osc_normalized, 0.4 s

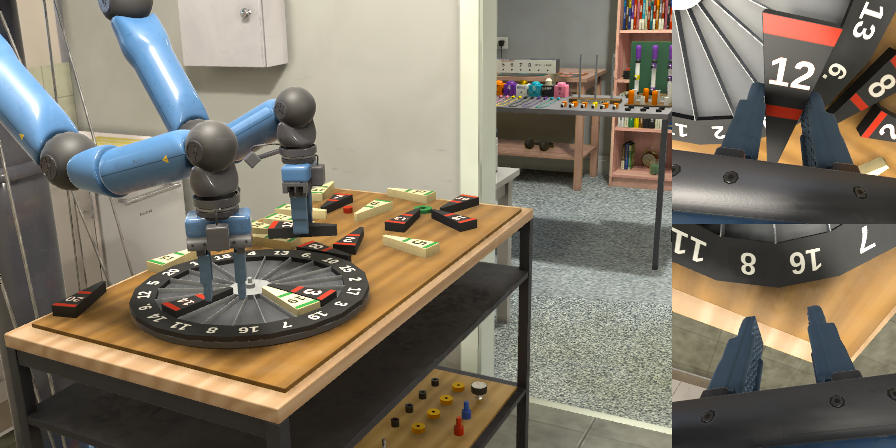R 666 -240 115, 0 1 -100, 82 57 0, 40. L 590 96 115, 0 1 -100, -38 93 0, 32. Base. Camera 1437 -1160 569, -50 82 -29, 86 51 -5

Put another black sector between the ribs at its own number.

[0.008, -0.310, -0.135, -0.003, -0.005, -0.288, 0.16, -0.308, -0.515, -0.086, -0.006, -0.009, 0.139, 0.46, 0.000, 0.000, 0.000]
